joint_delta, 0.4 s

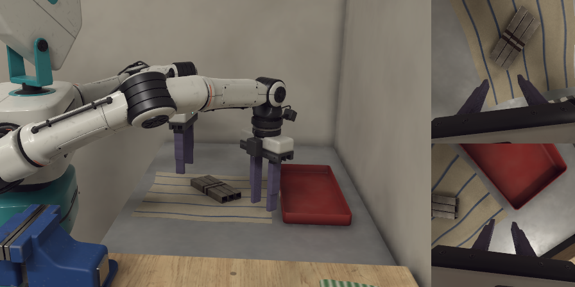R joints 115 12 -124 56 -53 83 7, 588 -133 58, 0 1 -100, 46 -89 -1, 44. L joints 100 37 -83 105 -79 100 49, 426 139 59, 0 0 -100, -36 -93 0, 76. Torso joints 253. Base. Camera 334 -1080 505, 14 94 -30, 99 -15 0

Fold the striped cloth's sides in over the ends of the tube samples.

R500500500500500500500500 L507620498634524497791499 B500500500
